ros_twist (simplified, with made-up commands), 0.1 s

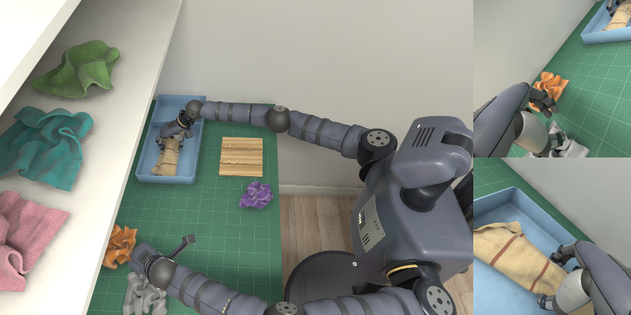R 763 -434 803, 4 1 -100, 100 7 4, 47, tips 15 16 125, 24 79 126, 6 78 125, -10 41 64, -21 39 58. L 726 69 873, 4 -16 -99, -82 57 -12, 30, tips 15 -24 125, 24 -69 125, 6 -69 125, -10 -41 66, -22 -39 60. Base. Camera 463 447 1840, 3 -63 -78, -100 -4 0

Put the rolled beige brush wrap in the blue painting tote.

right_twist: {linear: {x: 0.023, y: -0.001, z: 0.007}, angular: {x: 0.02, y: -0.22, z: 0.00}}
right_gripper: {position: 0.047}
right_thumb: {thumb_x: 0.002, thumb_y: -0.020, thumb_z: 0.000}
right_index: {index_x: 0.002, index_y: 0.020, index_z: 0.002}
right_middle: {middle_x: 0.000, middle_y: 0.017, middle_z: 0.001}
right_ring: {ring_x: 0.000, ring_y: 0.000, ring_z: 0.000}
right_little: {little_x: 0.000, little_y: 0.000, little_z: 0.000}
left_twist: {linear: {x: 0.000, y: 0.000, z: 0.000}, angular: {x: 0.00, y: 0.00, z: 0.00}}
left_gripper: {position: 0.030}
left_thumb: {thumb_x: 0.000, thumb_y: 0.000, thumb_z: 0.000}
left_index: {index_x: 0.000, index_y: 0.000, index_z: 0.000}
left_middle: {middle_x: 0.000, middle_y: 0.000, middle_z: 0.000}
left_ring: {ring_x: 0.000, ring_y: 0.000, ring_z: 0.000}
left_little: {little_x: 0.000, little_y: 0.000, little_z: 0.000}
cmd_vel: {linear: {x: 0.000, y: 0.000}, angular: {z: 0.00}}
